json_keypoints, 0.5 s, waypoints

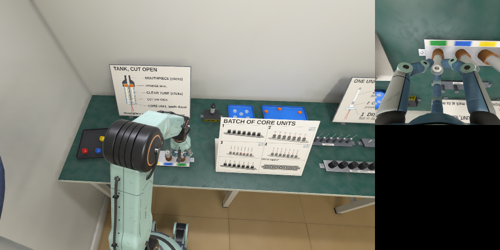R 391 -109 87, -2 -2 -100, 50 87 -2, 17, tips 0 -17 146, 14 9 146, -14 7 145. Base. Camera -31 -171 996, 54 4 -84, 4 -100 -2
{"arm": {"points": [393.4, -107.3, 206.5, 382.1, -125.1, 87.0, 400.4, -93.4, 86.1], "thumb": [0.0, -17.0, 145.8], "index": [14.0, 8.8, 145.6], "middle": [-13.9, 6.8, 145.4]}, "base": [0.0, 0.0, 0.000]}

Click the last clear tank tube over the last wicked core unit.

{"arm": {"points": [393.5, -107.5, 209.4, 382.4, -124.8, 89.9, 400.0, -94.1, 89.1], "thumb": [0.0, 8.9, 130.8], "index": [-16.7, -9.8, 121.5], "middle": [17.1, -10.2, 121.3]}}
